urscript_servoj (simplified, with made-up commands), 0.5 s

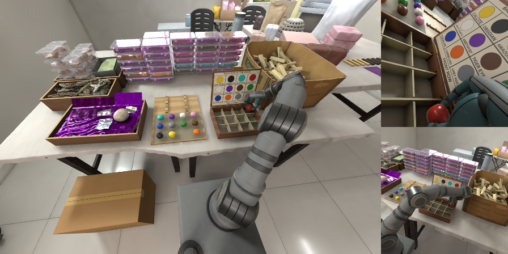R joints 38 34 -7 70 42 79 -97, 484 -243 53, 0 0 -100, 71 70 0, 16, tips 13 19 104, 12 58 105, 5 38 52. Torso joints 309. Base. Camera 15 148 525, 62 -9 -78, -14 -99 0
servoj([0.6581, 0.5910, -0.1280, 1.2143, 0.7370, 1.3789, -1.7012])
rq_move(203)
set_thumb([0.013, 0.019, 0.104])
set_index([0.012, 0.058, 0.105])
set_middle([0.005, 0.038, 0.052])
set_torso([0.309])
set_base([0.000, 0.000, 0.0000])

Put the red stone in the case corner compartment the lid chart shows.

servoj([0.6624, 0.6128, -0.1192, 1.2666, 0.7452, 1.3232, -1.7531])
rq_move(199)
set_thumb([0.013, 0.018, 0.104])
set_index([0.012, 0.059, 0.105])
